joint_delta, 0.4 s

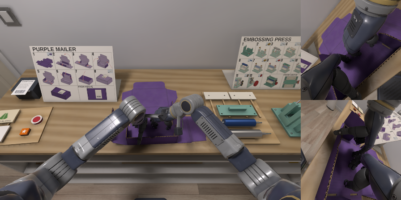R joints 36 36 -69 85 52 -70 -43, 472 -57 20, 5 -8 -100, 29 95 -7, 41, tips 15 19 125, 24 75 125, 6 74 125, -10 40 66, -22 39 60. L joints 21 35 -67 93 21 -93 42, 431 38 36, -32 5 -95, -94 12 33, 96, tips 12 14 122, 23 -105 124, 6 -107 125, -10 -40 66, -21 -39 60. Torso joints 601. Base. Head 0 50. Camera 104 -1 658, 65 0 -76, 0 -100 0

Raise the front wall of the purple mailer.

R489500493483486503505508t500500500i502515501m500500500r500500500l500499500 L502497499489501509494491t499493501i500500500m500501500r500500499l500500499 T498 B500500500
